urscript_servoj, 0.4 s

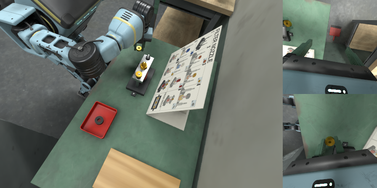R joints 138 12 -87 94 -78 94 -29, 478 11 68, 0 0 -100, 92 38 0, 29. L joints 159 43 -95 99 -63 104 -122, 487 221 197, 0 0 -100, 0 100 0, 110. Torso joints 261. Base. Camera 674 -513 650, -10 43 -90, 90 43 10
servoj([2.4072, 0.2053, -1.5269, 1.6469, -1.3613, 1.6377, -0.5118]) # right
rq_move(188) # right
servoj([2.7752, 0.7553, -1.6526, 1.7345, -1.0985, 1.8088, -2.1210]) # left
rq_move(0) # left
set_torso([0.261])
set_base([0.000, 0.000, 0.0000])

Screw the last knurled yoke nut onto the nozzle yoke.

servoj([2.4715, 0.2151, -1.4057, 1.5218, -1.3103, 1.7956, -1.4266]) # right
rq_move(206) # right
servoj([2.7758, 0.7546, -1.6523, 1.7336, -1.0981, 1.8094, -2.1210]) # left
set_base([0.000, 0.000, 0.0001])
